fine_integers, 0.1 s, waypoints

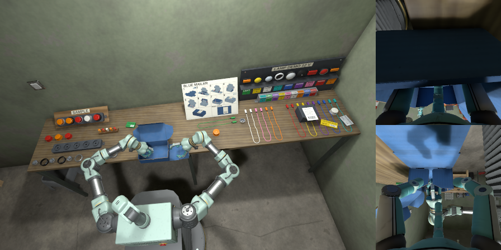R 507 -144 932, 1 79 -62, -87 32 39, 68, tips 0 -42 147, 36 21 147, -36 21 147. L 541 61 864, 7 -33 -94, 88 47 -10, 0, tips 0 4 142, 4 -6 143, -7 -4 146. Base. Camera -159 -321 2238, 55 5 -83, -6 -99 -10
50745,-14358,93238,-12358,21508,10390,6798,0,-4203,14681,3640,2082,14664,-3640,2099,14669,54120,6079,86419,14632,24918,-3680,0,0,373,14189,355,-619,14303,-722,-404,14564,0,0,0

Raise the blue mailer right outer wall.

50818,-14317,93154,-12445,21562,10399,6876,0,-4229,14684,3684,2089,14676,-3695,2117,14674,54048,6123,85675,14697,25137,-3722,71,0,-243,13902,-843,478,13497,980,589,13364,-44,34,-7
